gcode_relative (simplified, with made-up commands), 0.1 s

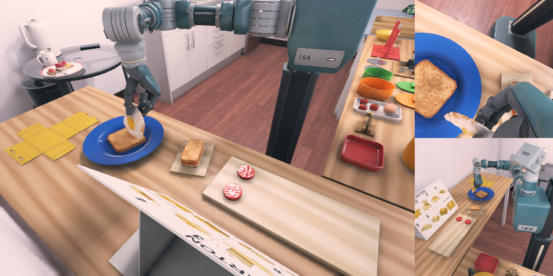R 436 -459 168, 51 -28 -81, -69 42 -59, 5, tips 15 36 124, 23 56 125, 6 56 124, -10 41 61, -21 40 56. Base. Camera 859 -97 498, -73 -25 -64, -31 95 -2

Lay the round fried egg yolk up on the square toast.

G91 G1 X-0.6 Y-23.3 Z-4.5 A-0.1 B-0.1 C-0.8 S3.6
